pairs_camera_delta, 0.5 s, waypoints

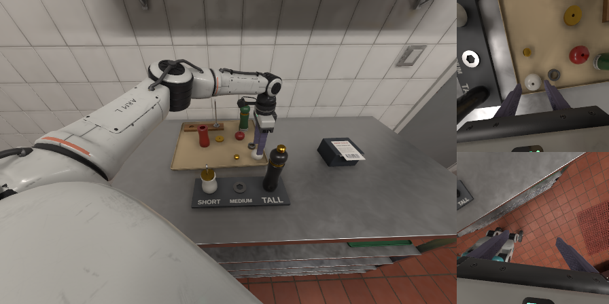R 475 148 105, 0 73 68, 81 40 -43, 128. L 128 -24 661, 0 73 69, -6 -69 72, 61. Base. Head 36 43. Camera 504, 0 -73 -68

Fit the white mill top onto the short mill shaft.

R: position x=+0 y=+0 z=+0 | L: position x=+2 y=+31 z=+31 rotation rx=-0.2 ry=-0.1 rz=-0.3 | base forward=+0 left=+0 turn_left=+0.0
